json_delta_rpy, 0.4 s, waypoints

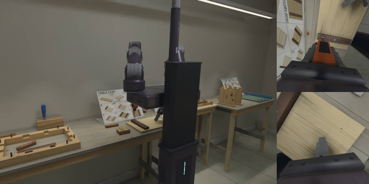R 343 -220 855, 30 29 -91, 71 -71 0, 0. L 415 -43 1005, -1 -2 -100, -100 -2 1, 46. Base. Camera -877 774 1414, 82 -54 -20, -55 -84 2

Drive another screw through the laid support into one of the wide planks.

{"right": {"position": {"x": -0.5, "y": 1.1, "z": -4.8}, "rotation": {"roll": 0.1, "pitch": 0.5, "yaw": 0.0}}, "left": {"position": {"x": 0.0, "y": 0.4, "z": -8.4}, "rotation": {"roll": -0.1, "pitch": -0.1, "yaw": -0.7}, "grip": 0.39}, "base": {"forward": -0.1, "left": -0.2, "turn_left": 0.0}}
